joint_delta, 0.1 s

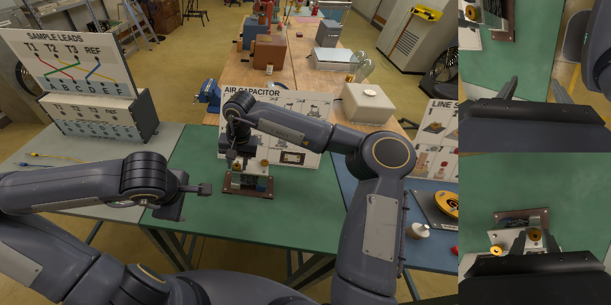R joints -3 59 65 79 120 -94 -109, 456 44 134, 0 0 -100, 1 100 0, 37. L joints 68 40 126 134 126 -88 -15, 289 169 153, 30 -4 -95, -95 0 -30, 70. Torso joints 496. Base. Camera 52 12 630, 68 10 -73, 14 -99 0

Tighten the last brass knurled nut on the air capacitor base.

R509518530500477481275478
